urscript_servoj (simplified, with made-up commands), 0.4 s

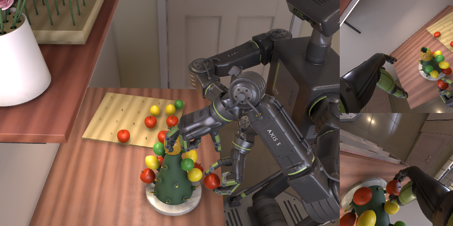R joints 83 -10 -91 100 49 -79 -33, 383 197 96, 84 -4 -55, -37 69 -62, 41, tips 15 16 124, 24 73 126, 6 71 125, -10 43 56, -22 42 51. L joints 102 57 -57 99 87 -99 26, 471 281 362, 0 0 -100, -96 26 0, 96, tips 15 11 123, 24 -105 124, 6 -105 125, -10 -40 66, -21 -39 60. Torso joints 403. Base. Camera 623 878 1015, -11 -74 -66, -99 17 -2
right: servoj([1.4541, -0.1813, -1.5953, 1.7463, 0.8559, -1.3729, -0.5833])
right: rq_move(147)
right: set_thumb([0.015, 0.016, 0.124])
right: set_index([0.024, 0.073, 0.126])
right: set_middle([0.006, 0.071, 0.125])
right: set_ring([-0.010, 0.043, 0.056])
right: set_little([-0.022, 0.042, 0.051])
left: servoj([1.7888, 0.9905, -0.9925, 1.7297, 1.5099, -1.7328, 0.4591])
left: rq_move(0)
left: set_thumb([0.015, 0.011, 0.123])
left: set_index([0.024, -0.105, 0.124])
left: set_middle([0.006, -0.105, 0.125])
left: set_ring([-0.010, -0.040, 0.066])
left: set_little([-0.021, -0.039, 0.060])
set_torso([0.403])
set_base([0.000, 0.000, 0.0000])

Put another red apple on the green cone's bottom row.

right: servoj([1.4446, -0.1826, -1.6039, 1.7225, 0.8469, -1.3532, -0.5964])
right: rq_move(186)
right: set_thumb([0.015, 0.030, 0.122])
right: set_index([0.023, 0.064, 0.124])
right: set_middle([0.006, 0.064, 0.123])
right: set_ring([-0.010, 0.044, 0.056])
right: set_little([-0.021, 0.041, 0.051])
left: servoj([1.7885, 0.9915, -0.9920, 1.7300, 1.5106, -1.7323, 0.4589])
left: set_thumb([0.015, 0.012, 0.123])
left: set_index([0.024, -0.106, 0.124])
